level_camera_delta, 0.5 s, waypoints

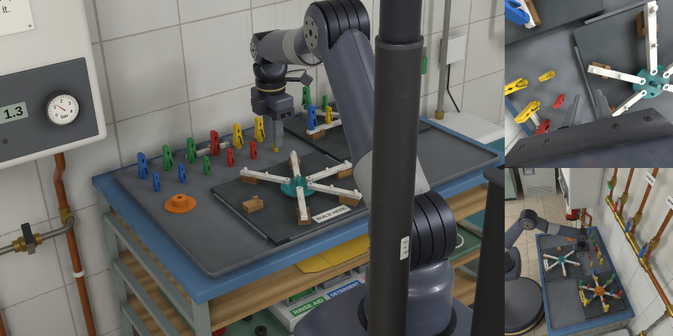R 9 690 1428, 0 100 -1, 53 -1 -85, 25. Base. Camera 772, -3 47 88, 100 6 0

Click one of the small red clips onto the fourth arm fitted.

R448498560501501500500 B500500501
